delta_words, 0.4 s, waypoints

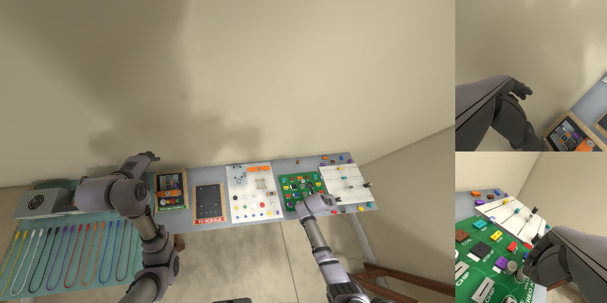R 508 875 122, 9 99 5, 99 -10 11, 0, tips 16 44 122, 21 54 124, 5 53 124, -11 40 65, -27 38 58. L -290 556 178, -7 100 6, -5 5 -100, 96, tips 15 12 123, 26 -105 124, 5 -106 125, -16 -106 122, -40 -102 103. Base. Head -6 64. Camera 930, 0 90 43, 100 0 0

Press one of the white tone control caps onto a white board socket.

R down 2 open 5t500493502i500502501m500504502r500500501l500500501 Lt500500500l500500500 B500500500
